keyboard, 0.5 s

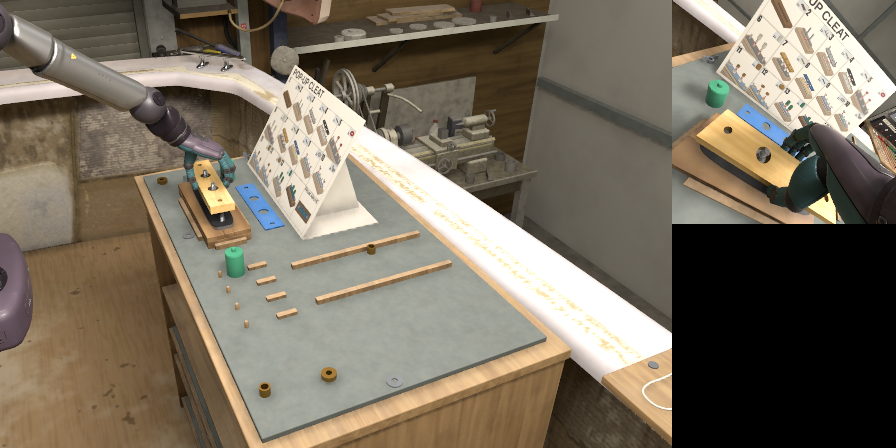R -293 688 1319, 1 100 -3, 92 0 40, 49, tips 15 15 124, 21 79 126, 4 79 126, -12 79 122, -28 75 109. Base. Camera 792, 0 52 85, 100 0 0

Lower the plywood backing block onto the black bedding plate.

> w3 q1 x15
